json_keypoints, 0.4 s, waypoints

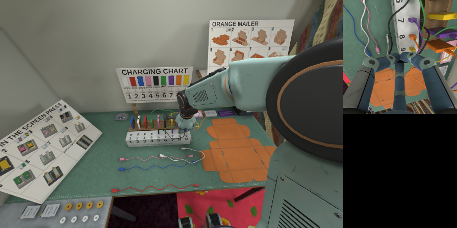R 444 91 177, 19 -1 -98, 76 -63 16, 3, tips 0 -9 147, 9 4 147, -9 5 148. Base. Camera 55 201 695, 70 -8 -71, -12 -99 0
{"arm": {"points": [420.9, 92.5, 294.6, 434.9, 98.2, 175.0, 452.4, 83.8, 178.6], "thumb": [0.0, -8.6, 146.7], "index": [8.6, 4.3, 147.3], "middle": [-9.1, 4.8, 147.6]}, "base": [0.0, 0.0, 0.000]}

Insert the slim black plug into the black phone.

{"arm": {"points": [413.5, 91.1, 398.2, 418.0, 95.6, 278.0, 428.6, 78.2, 279.5], "thumb": [0.0, -8.0, 146.4], "index": [7.1, 3.6, 146.7], "middle": [-7.1, 4.0, 147.1]}}
